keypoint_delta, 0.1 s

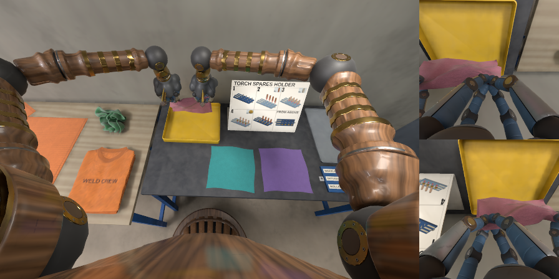R -25 626 625, 1 97 26, -69 -18 71, 2, tips 0 -9 181, 10 -1 182, 0 12 179, -10 4 183. L -194 627 630, 1 97 25, -73 18 -66, 1, tips 0 9 179, 10 1 182, -1 -12 180, -11 -4 179. Base. Camera 847, 0 86 51, 100 0 0

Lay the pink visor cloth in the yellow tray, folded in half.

R501507513497495515503496509t500534475i455501461m501458467r550496461 L501506513505497515499497509t500470478i453499462m501543465r540504467 B500500500
